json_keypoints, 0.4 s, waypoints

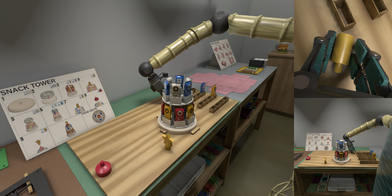R 755 -426 826, -56 -13 -82, -23 97 0, 36. Base. Camera 734 480 1246, 16 -89 -42, -99 -15 -5
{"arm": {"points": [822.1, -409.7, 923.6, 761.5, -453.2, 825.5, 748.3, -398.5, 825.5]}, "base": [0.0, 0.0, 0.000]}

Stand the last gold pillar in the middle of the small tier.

{"arm": {"points": [822.6, -410.2, 930.1, 759.8, -445.0, 832.0, 750.9, -407.8, 832.0]}}
